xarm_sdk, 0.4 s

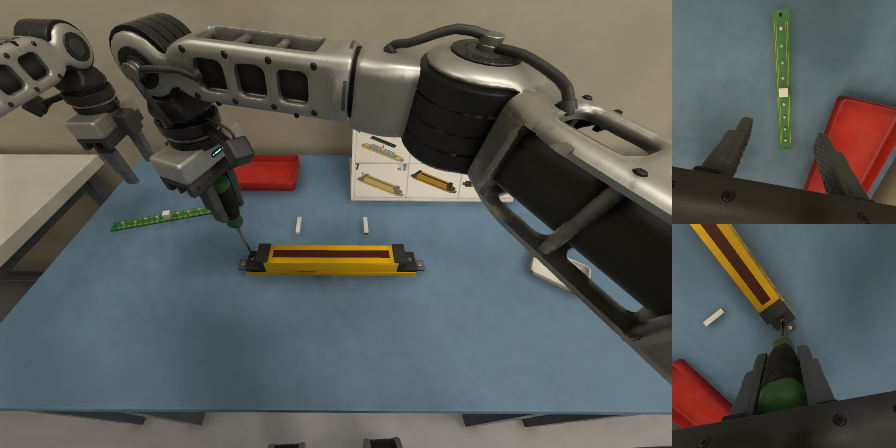R 418 157 179, 0 0 -100, -91 42 0, 29. L 571 379 152, 0 0 -100, 100 -5 0, 63. Base. Head -2 49. Camera 118 -3 470, 66 -3 -75, -4 -100 0
right.set_servo_cartesian([418.0, 156.7, 178.7, -179.9, -0.1, -115.1])
right.set_gripper_position(223)
left.set_servo_cartesian([571.3, 379.1, 151.8, 179.8, 0.0, 87.4])
left.set_gripper_position(489)
base.move(0.0, 0.0, 0.0)
head.move(-2.4, 48.7)

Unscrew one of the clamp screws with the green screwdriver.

right.set_servo_cartesian([420.6, 157.3, 179.3, -179.9, -0.1, -168.3])
right.set_gripper_position(149)
left.set_servo_cartesian([571.3, 379.1, 152.0, 179.8, 0.0, 87.4])
base.move(-0.1, 0.0, 0.0)
